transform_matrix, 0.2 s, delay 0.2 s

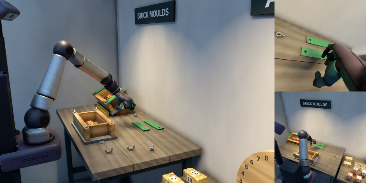R 593 170 95, -1 -1 -100, 89 -45 -1, 30, tips 16 16 109, 16 78 111, 7 44 73, -10 40 65, -21 40 59. Base. Camera -68 -1269 575, 45 87 -22, 89 -46 -2
matrix: 0.450 0.893 -0.009 0.593 0.893 -0.450 -0.005 0.170 -0.009 -0.006 -1.000 0.095; gripper: 0.030; thumb: 0.016 0.016 0.109; index: 0.016 0.078 0.111; middle: 0.007 0.044 0.073; ring: -0.010 0.040 0.065; little: -0.021 0.040 0.059
base: 0.000 0.000 0.000

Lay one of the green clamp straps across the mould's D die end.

matrix: 0.062 0.998 0.002 0.666 0.998 -0.062 -0.004 0.118 -0.004 0.002 -1.000 0.035; gripper: 0.031; thumb: 0.016 0.015 0.108; index: 0.016 0.079 0.108; middle: 0.007 0.044 0.074; little: -0.021 0.039 0.059
